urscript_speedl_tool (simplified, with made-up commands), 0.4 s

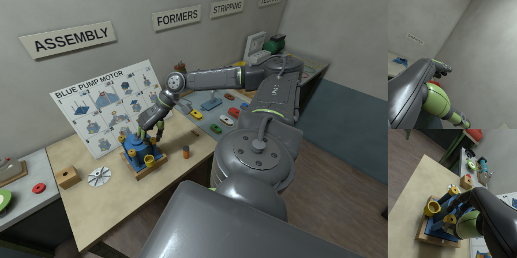R -146 467 408, -7 100 -3, -87 -7 -50, 17, tips 18 35 126, 24 70 125, 3 63 125, -10 40 66, -21 39 59. L -516 17 -209, -75 16 64, 66 29 69, 96, tips 15 12 123, 21 -106 124, 4 -106 125, -13 -107 122, -28 -104 102. Base. Head -65 45. Camera 1429, 0 71 70, 100 0 0

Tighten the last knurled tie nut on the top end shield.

right: speedl(in_tool([-0.001, 0.000, 0.000, 0.00, 0.00, 0.00]), a=5)
right: rq_move(255)
right: set_thumb([-0.002, 0.017, -0.022])
right: set_index([0.000, 0.000, 0.000])
right: set_middle([-0.001, -0.011, -0.007])
right: set_ring([0.000, 0.000, 0.000])
right: set_little([0.000, 0.000, 0.000])
left: speedl(in_tool([0.000, 0.001, 0.001, 0.00, 0.00, 0.00]), a=5)
left: rq_move(0)
left: set_thumb([0.000, 0.000, 0.000])
left: set_index([0.000, 0.000, 0.000])
left: set_middle([0.000, 0.000, 0.000])
left: set_ring([0.000, 0.000, 0.000])
left: set_little([0.000, 0.000, 0.000])
set_base([0.000, -0.001, -0.002])
set_head([0.00, 0.00])
